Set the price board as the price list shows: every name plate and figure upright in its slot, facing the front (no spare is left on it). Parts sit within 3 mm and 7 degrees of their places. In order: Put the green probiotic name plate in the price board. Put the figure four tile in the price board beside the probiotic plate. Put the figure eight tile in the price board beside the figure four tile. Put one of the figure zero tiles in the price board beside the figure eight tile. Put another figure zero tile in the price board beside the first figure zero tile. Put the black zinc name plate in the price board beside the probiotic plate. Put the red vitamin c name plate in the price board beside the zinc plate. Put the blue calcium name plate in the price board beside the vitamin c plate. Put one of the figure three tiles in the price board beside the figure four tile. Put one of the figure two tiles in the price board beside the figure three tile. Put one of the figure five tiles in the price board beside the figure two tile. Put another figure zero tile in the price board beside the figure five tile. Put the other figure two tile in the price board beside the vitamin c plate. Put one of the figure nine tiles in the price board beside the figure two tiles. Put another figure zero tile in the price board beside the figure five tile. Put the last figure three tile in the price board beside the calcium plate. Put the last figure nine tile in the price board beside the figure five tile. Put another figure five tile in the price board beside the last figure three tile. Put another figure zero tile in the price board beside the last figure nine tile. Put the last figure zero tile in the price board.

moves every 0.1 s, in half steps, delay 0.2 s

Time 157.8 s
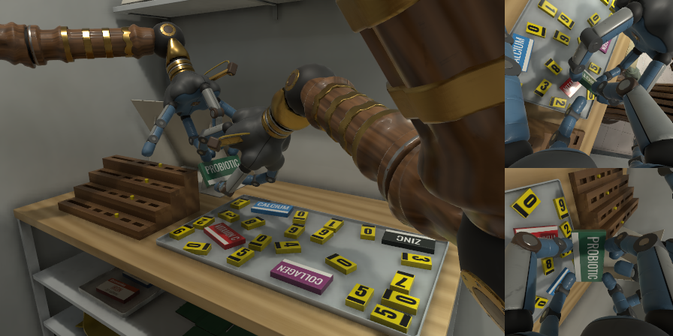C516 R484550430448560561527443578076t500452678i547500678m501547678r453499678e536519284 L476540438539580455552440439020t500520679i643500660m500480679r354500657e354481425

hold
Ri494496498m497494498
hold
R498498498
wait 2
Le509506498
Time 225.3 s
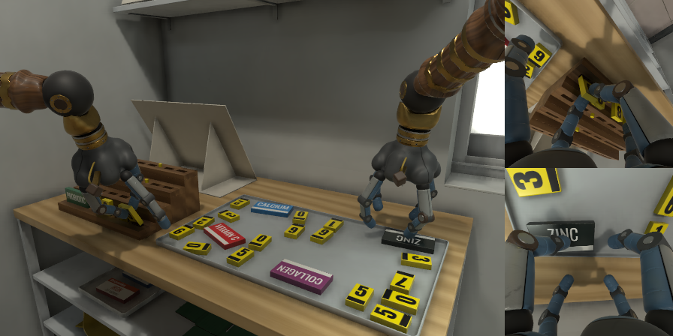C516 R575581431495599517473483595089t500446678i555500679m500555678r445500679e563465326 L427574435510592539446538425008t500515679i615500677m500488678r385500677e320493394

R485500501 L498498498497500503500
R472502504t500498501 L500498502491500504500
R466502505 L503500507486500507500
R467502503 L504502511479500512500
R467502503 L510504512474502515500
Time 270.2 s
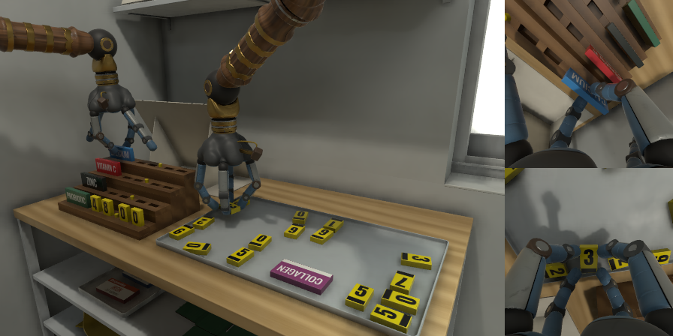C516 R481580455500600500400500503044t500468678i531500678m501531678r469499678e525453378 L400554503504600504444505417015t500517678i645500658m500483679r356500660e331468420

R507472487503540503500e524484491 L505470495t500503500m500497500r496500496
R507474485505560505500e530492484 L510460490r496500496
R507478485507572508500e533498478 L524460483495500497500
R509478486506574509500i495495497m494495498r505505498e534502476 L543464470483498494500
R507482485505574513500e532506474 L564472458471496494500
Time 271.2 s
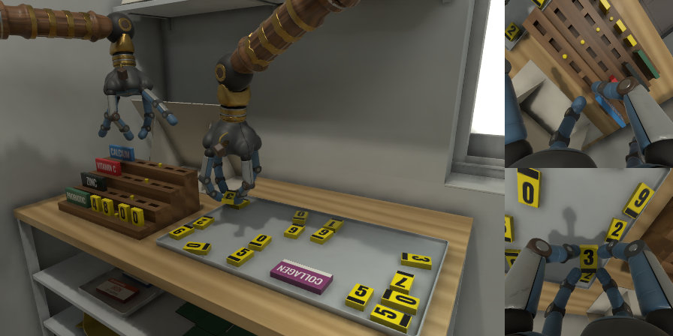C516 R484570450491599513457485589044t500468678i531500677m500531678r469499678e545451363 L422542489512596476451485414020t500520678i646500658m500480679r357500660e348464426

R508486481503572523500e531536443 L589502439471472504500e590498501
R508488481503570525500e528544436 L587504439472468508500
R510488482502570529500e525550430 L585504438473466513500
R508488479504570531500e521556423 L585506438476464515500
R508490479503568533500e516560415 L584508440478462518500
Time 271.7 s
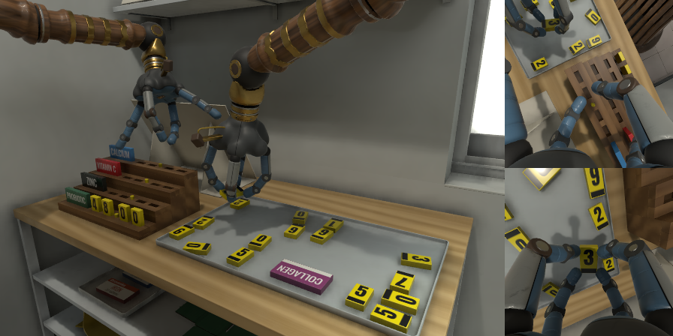C516 R486567446483595524527481594044t500468678i531500677m500531678r469499678e554461346 L447542472518586453477457413020t500520678i646500658m500480679r357500660e369465425

R508490479502564537500 L580510441479462520500
R509490477502562539500 L576512443481462523500
R509488477503562542500e487574397 L574512442482460525500
R509490477503560546500e477574395 L567510447487462524500
R509490477504556550500e467574395 L555510454489468522500
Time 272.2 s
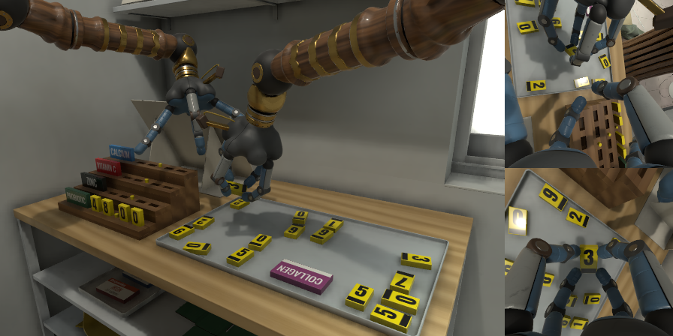C516 R489564441472588538578497563044t500468678i531500677m500531678r469499678e557475325 L468544458520580443514440421020t500520678i646500658m500480679r357500660e383466422

R507490477505552554500e457570395 L543512460492476517500
R509492475504548558500e452562400 L534510466496484509500
R509492477506538550500 L524508472
R506492483507524536500 L516504481500498500500
R503492488503512523500 L508502490
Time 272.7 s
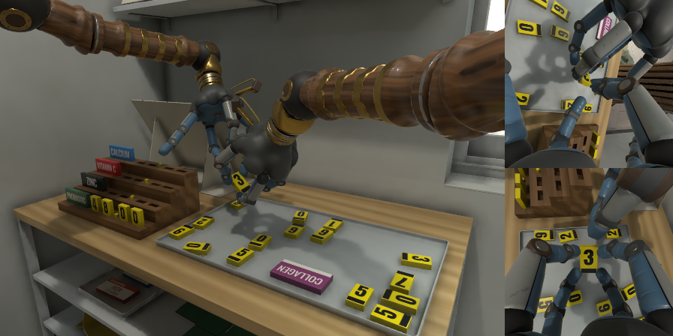C516 R492560435457567561588545513044t500468678i531501677m500531678r469499678e545497290 L484548445521578441546439435020t500520678i646500658m500480679r357500660e394468417

hold
L497498497
R498498500500500498500
hold
R497498497
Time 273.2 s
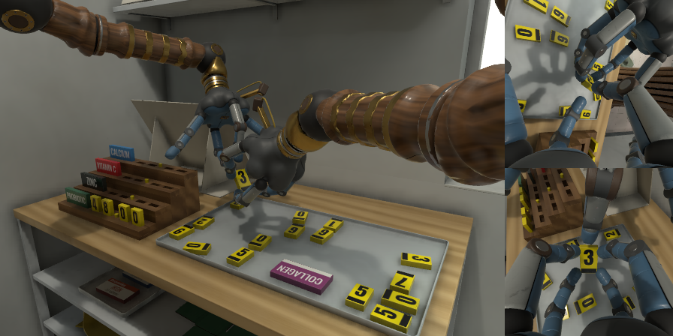C516 R493559434453559566582557507044t500468678i531500677m500531678r469499678e543499286 L486549444521578441546439435020t500520678i646500658m500480679r357500660e395468417

hold
hold
R494500499 L494498499
hold
hold
hold
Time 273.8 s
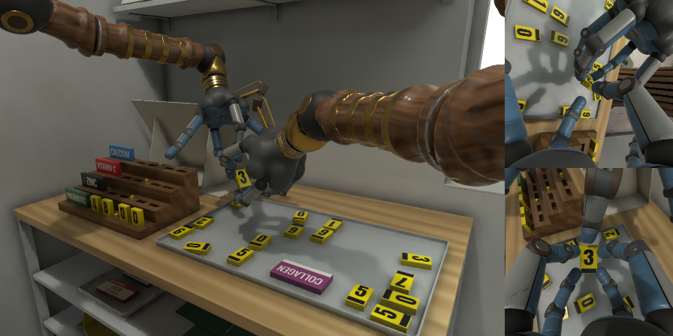C516 R493559434454559566582556507044t500468678i531500677m500531678r469499678e542499286 L486549444521578441546439435020t500520678i646500658m500480679r357500660e395469417

L503508488
L506520481
L506522481
L505518485
L503514488
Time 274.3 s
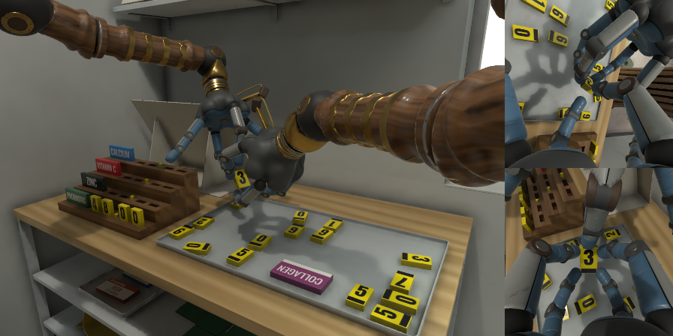C516 R493559434454559566582556507044t500468678i531500677m500531678r469499678e542499286 L487552441521578441546439435020t500520678i646500658m500480679r357500660e397470415

L500510490t500498500m500502500r497500497
L500504492t500496500m500505500
Rt500503499i497496499m496496498r504504498 Lt500496500
Rt500501500i499499500m499499500r502501500 Lt500496500m500505500
R497496497t500499500i501500500m500501500r499500500 L497496497t500496500m500505500
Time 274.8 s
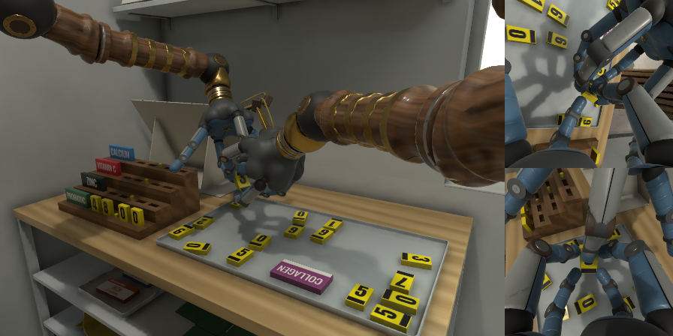C516 R493559434454559566582556507044t500468678i531501677m500531678r469499678e542499286 L489555439521578441546439436015t500517679i646500658m500483679r358500661e398471414

Rt500499500i501500500m500502500r499500500 Lt500496500m500505500
R498496500t500498500i502499500m499502500r498501500 Lt500499499m500502498
Rt500498500i502499500m499502500r498501500 Lt500496497i497500503m500507495r498500498
R498496498t500498500 Lt500494496i492500506m500510494r503500503
R505492487t500497500i503499500m500502500r497500500 L494500501m500509495r507500505
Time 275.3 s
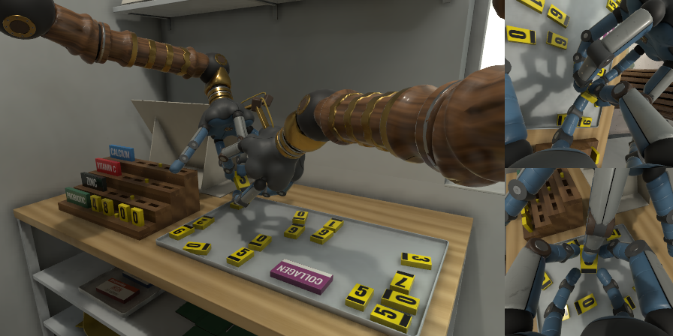C516 R493559434454559566582556507048t500466678i533501678m501533678r467499678e542499286 L489555439521578441546439435009t500515679i646500658m500486679r358500661e398471414

R514484474t500498500m500504500r497500500 L489502506i492500506r508500506
R518474465498498498500t500498500i503500500r496500500 L470494516502504498500i492500506r508500506
R514470464497496493500i502500501m500503501 L451486526505508495500i492500505r508500505
R500480482492488478500t500499501i502500501r498501501e537470520 L433482527513518486500i492500505r507500505e428510521
R484494501488478463500 L422482520521526480500i492500505m500508496e403528516
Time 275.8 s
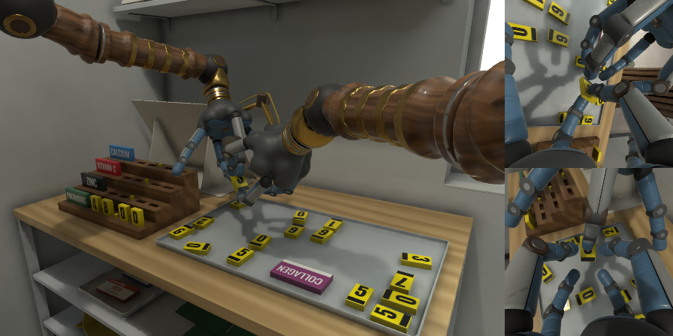C516 R496555428454561565583555507055t500462678i537500678m500537678r463499678e546496279 L485555442521579442544440434008t500514678i634500667m500487678r367500668e394471415

R473500511485472456500e532470589 L416484519525532479500i492500505r504500502
R470506516485464454500e507490593 L408484517527536477500i492500504r499500499
R470508518488458452500e483506599 L400484518531540478500i491500504r499500499
R467512520487454454500e470512602 L394486516535540481500i493500504r503500501
R465514521487450456500e465508605 L393486514538540484500
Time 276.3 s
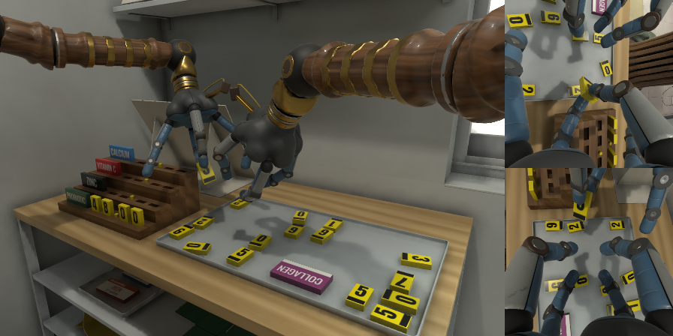C516 R492556429466581547593524526057t500462679i538500679m500538679r461500679e550492299 L463551449522587455511452413008t500514678i621500674m500487679r373500672e361480416

R465516521488446459500e481484610 L392490516539538488500
R465518521489444463500e500458615 L392492516541536490500r505500502e399526458
R469520522491442467500e502444615 L392498516544534495500r505500503e419552428
R469520522492440472500e492444613 L392500516545530499500r506500502e442576398
R472518518491442476500e485450601 L401502516545526501500e465580386
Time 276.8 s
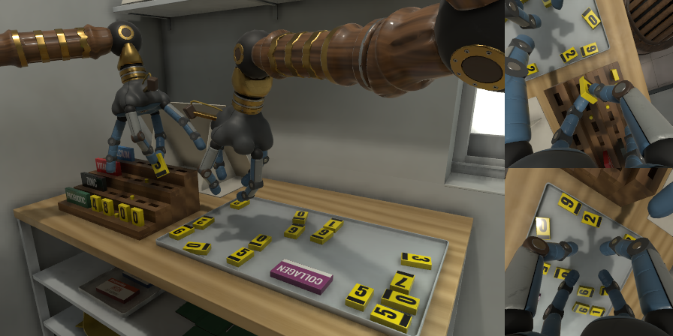C516 R484561434482595525572496569057t500462679i538500679m500538679r461500679e547485328 L434549455523596484473490404008t500514678i616500677m500487679r380500675e330490402

R474516515492446482500e480458586 L411508514544520505500e485576386
R479516514493450486500e476464573 L419514513541518509500e502570386
R479518514493450486500 L426526519537514510500e520564388
R478520516493446486500 L433542525533510509500e540558388
R476524517492442488500 L448550526527506508500e548546408
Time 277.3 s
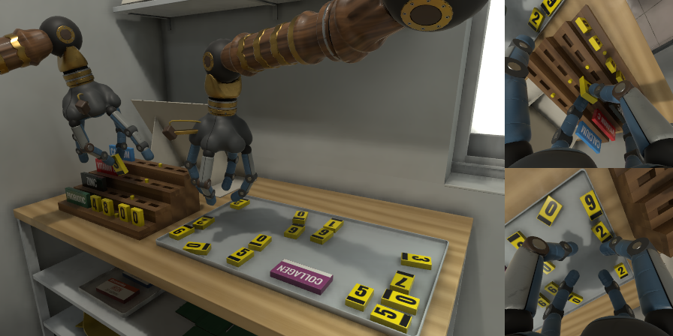C516 R477567439492599510526492596057t500462679i538500679m500538679r461500679e541474351 L408551461522596519452527416008t500514678i616500677m500487679r385500676e326511369

R476528517492436490500 L477554520515502505500
R476532515491440492500 L501548513
R481534514495462495500 L507528506
R486530507498482498500
R494514501 L501498496
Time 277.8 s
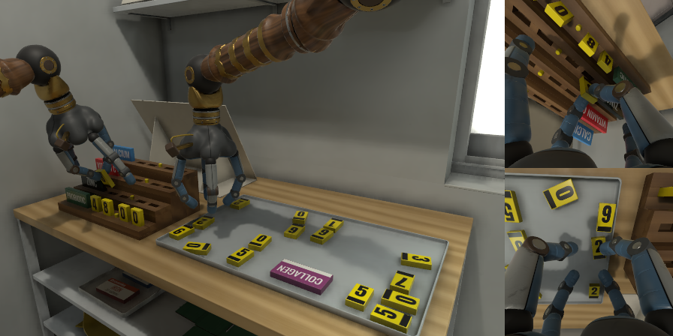C516 R471574443499600501475499597057t500462679i538500679m500538679r461500679e532469364 L400562467519593532448538424008t500514678i616500677m500487679r385500676e333517356

hold
hold
hold
hold
hold
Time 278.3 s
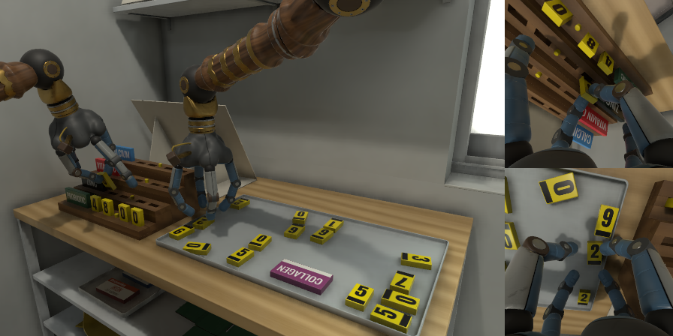C516 R469578444500600500467500594057t500462679i538500679m500538679r461500679e528470366 L401563467519593533448538423008t500514678i616500677m500487679r385500676e334517356

L502500498
R502498498
hold
hold
hold
R501500486493500496500 L501508496
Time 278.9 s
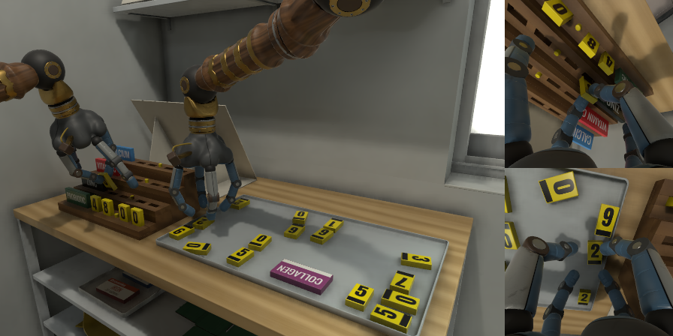C516 R470578445500600500467500594057t500462679i538500679m500538679r461500679e528470366 L401563467519593533448538423008t500514678i616500677m500487679r385500676e334517357

R501502476485500495500 L503514497498500502500
R500504473483502494500e473494523 L500512498
R499508475483502494500 L496504499
R500514480485502495500 L496500499502498502500
R499518484491502496500 L498500498505496505500
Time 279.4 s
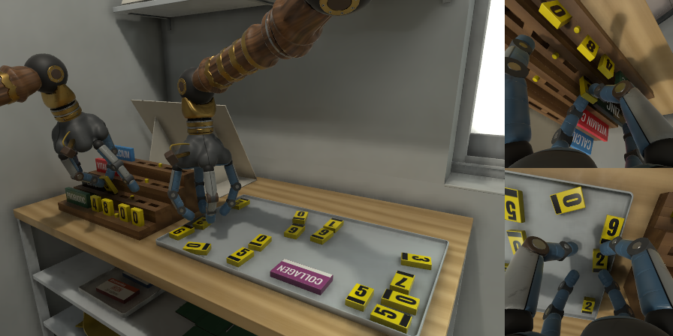C516 R470579439504599488468513594057t500462679i538500679m500538679r461500679e523469369 L401566468518593531447536423008t500514678i616500677m500487679r385500676e334517357

R500512492 L508502493509492514500
L513502488514490521500
R503504497m500502501 L511500488511494515500
R503504495 L506500491
R512502490m499503501 L501500496497500503500
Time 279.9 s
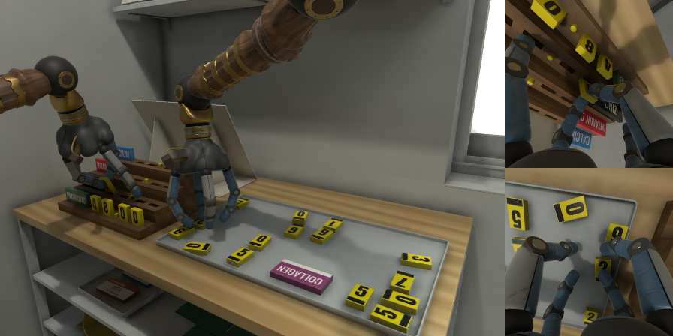C516 R470582438506599484469517594056t500462679i538500679m500537678r461500679e521470370 L402567467506592539448536423008t500514678i616500677m500487679r385500676e337518356

R519502486m499504502 L500500500491500504500
R526502485m499504502 L505500505484500509500e477470581
R525502487m499504502 L506502509479500512500
R516502491m499505502 L509502514476500515500
R508500493498500500500 L512504513474500517500t500496497m500505497e506446614
